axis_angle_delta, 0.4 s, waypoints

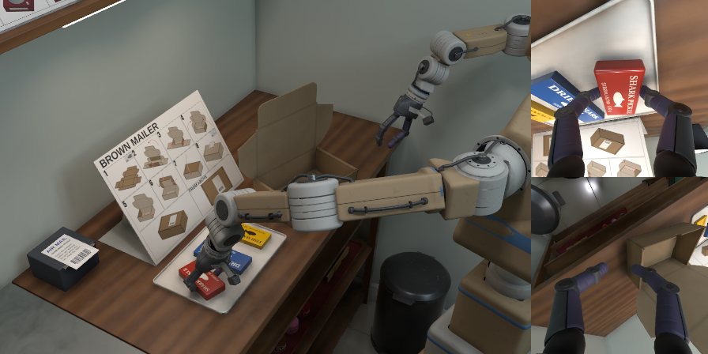R 476 -86 140, 21 42 -89, 14 88 45, 34, tips 0 -25 146, 0 25 147. L 495 560 24, 37 0 -93, 1 100 0, 51, tips 0 35 145, 0 -32 146. Base. Camera -350 1149 1058, 59 -55 -58, -68 -73 0

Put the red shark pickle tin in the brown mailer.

right position: 0.0 0.0 0.0; gripper: 3.4; thumb: 0.0 0.0 0.0; index: 0.0 0.0 0.0
left position: 0.0 0.0 4.2; gripper: 3.6; thumb: 0.0 -3.1 -1.1; index: 0.0 4.3 -1.9
base: 0.0 0.0 0.0
